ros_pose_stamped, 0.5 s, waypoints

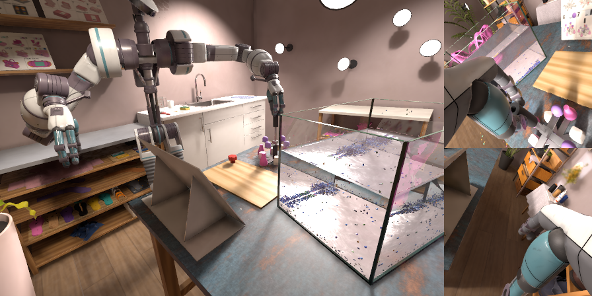R 447 -362 252, 0 0 -100, 100 0 0, 119, tips 21 -14 152, 30 130 154, 6 130 155. L 459 525 267, 8 -1 -100, -94 32 -8, 15, tips 22 -38 153, 31 -74 154, 6 -74 154. Camera 1261 -199 470, -84 42 -34, 47 88 -7
right_pose: {position: {x: 0.4473, y: -0.3622, z: 0.2523}, orientation: {x: 0.707, y: 0.707, z: 0.000, w: 0.000}}
right_gripper: {position: 0.1190}
right_thumb: {thumb_x: 0.0213, thumb_y: -0.0136, thumb_z: 0.1519}
right_index: {index_x: 0.0299, index_y: 0.1296, index_z: 0.1536}
right_middle: {middle_x: 0.0057, middle_y: 0.1303, middle_z: 0.1545}
left_pose: {position: {x: 0.4588, y: 0.5248, z: 0.2673}, orientation: {x: -0.581, y: 0.813, z: -0.029, w: 0.029}}
left_gripper: {position: 0.0153}
left_thumb: {thumb_x: 0.0220, thumb_y: -0.0383, thumb_z: 0.1528}
left_index: {index_x: 0.0306, index_y: -0.0741, index_z: 0.1538}
left_middle: {middle_x: 0.0056, middle_y: -0.0738, middle_z: 0.1543}

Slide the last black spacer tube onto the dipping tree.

right_pose: {position: {x: 0.4474, y: -0.3623, z: 0.2517}, orientation: {x: 0.707, y: 0.707, z: 0.000, w: 0.000}}
right_thumb: {thumb_x: 0.0212, thumb_y: -0.0135, thumb_z: 0.1519}
right_index: {index_x: 0.0300, index_y: 0.1295, index_z: 0.1536}
right_middle: {middle_x: 0.0057, middle_y: 0.1302, middle_z: 0.1545}
left_pose: {position: {x: 0.4638, y: 0.5231, z: 0.2479}, orientation: {x: -0.581, y: 0.814, z: -0.002, w: 0.004}}
left_gripper: {position: 0.0004}
left_thumb: {thumb_x: 0.0231, thumb_y: -0.0537, thumb_z: 0.1485}
left_index: {index_x: 0.0294, index_y: -0.0646, index_z: 0.1508}
left_middle: {middle_x: 0.0056, middle_y: -0.0680, middle_z: 0.1519}
